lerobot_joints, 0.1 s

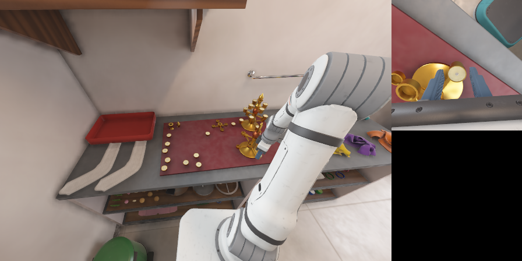R joints 27 21 123 0 36 104, 440 -192 87, 0 0 -100, -75 66 0, 43. Torso joints 456. Base. Camera 6 152 691, 71 2 -70, 3 -100 0
{"j1.pos": 26.8, "j2.pos": 20.7, "j3.pos": 123.3, "j4.pos": 0.0, "j5.pos": 35.9, "j6.pos": 104.2, "grip.pos": 39, "t1.pos": 456.5, "forward.pos": 0.0, "left.pos": 0.0, "turn_left.pos": 0.0}

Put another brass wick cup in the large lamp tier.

{"j1.pos": 25.0, "j2.pos": 15.1, "j3.pos": 123.5, "j4.pos": -0.1, "j5.pos": 41.2, "j6.pos": 105.6, "grip.pos": 39, "t1.pos": 456.6, "forward.pos": 0.2, "left.pos": 0.0, "turn_left.pos": 0.0}
